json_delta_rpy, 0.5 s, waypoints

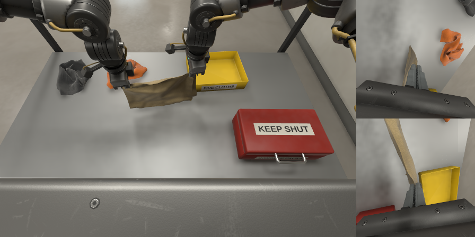R 581 -53 204, 23 4 -97, 96 17 24, 2. L 524 194 204, 23 4 -97, 96 17 23, 3. Base. Head 0 61. Camera 116 1 675, 48 0 -87, 0 -100 0

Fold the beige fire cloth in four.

{"right": {"position": {"x": -20.0, "y": -6.2, "z": -37.4}, "rotation": {"roll": 0.1, "pitch": -0.1, "yaw": 1.6}, "grip": 0.00}, "left": {"position": {"x": -30.3, "y": -6.3, "z": -36.4}, "rotation": {"roll": -0.1, "pitch": 0.0, "yaw": 1.6}, "grip": 0.00}, "base": {"forward": -0.1, "left": 0.0, "turn_left": 0.0}, "head": {"pan": -0.3, "tilt": 0.0}}
